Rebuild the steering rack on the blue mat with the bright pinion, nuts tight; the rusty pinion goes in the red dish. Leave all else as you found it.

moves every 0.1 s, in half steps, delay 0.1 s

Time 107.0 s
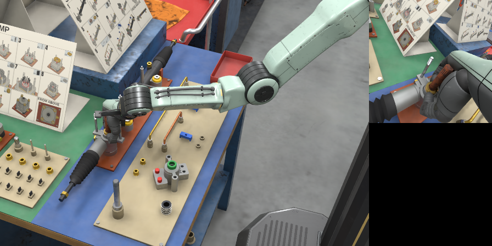C543 R454763518480598493470501596013t523533629i524577631m508552582r487549573e561707516

R500428500t500503498i501494497r500501497
R500416500m500500497r500501497
R500418500i501494497m500501497r500501497
R498430500t500504498i501493497r500501498
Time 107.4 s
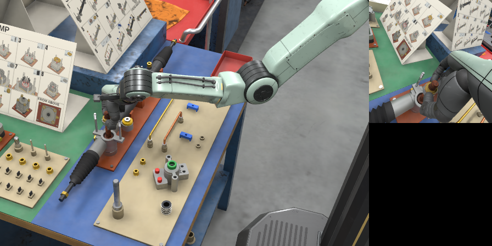C543 R454747518480598493470501596013t523533629i524577631m508553578r486550569e560707516

R498446500m500501498r500501499
R500470500
R500490500
hold
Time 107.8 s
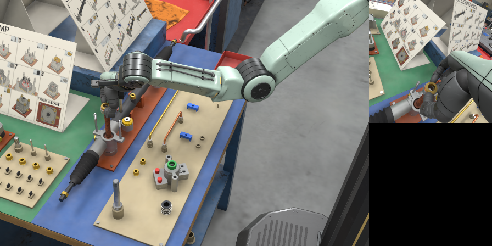C543 R453738518480598493470501596014t523533629i524577631m508554576r486551568e558704516

hold
R507492490500494500500
R513486475500488500500
R522492459498480502500
R527502447498472502500
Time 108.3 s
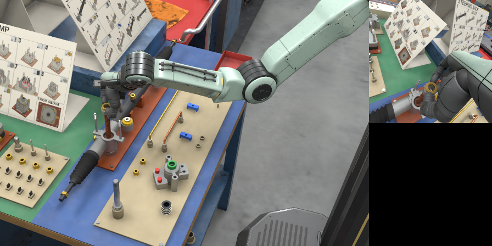C543 R455736515481598492466501594014t523533629i524577631m508554576r486551568e559705515

R529516442498470500500
R527526445498472500500
R525538445496472502500
R525546447496472502500
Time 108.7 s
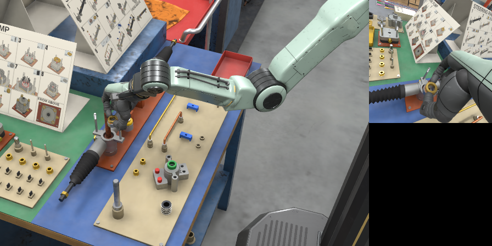C543 R461739503482598487447501585014t523533629i524577631m508554576r486551568e567712513

R525552449498474500500
R525554451498474500500
R524558453496474502500
R523558451496476502500
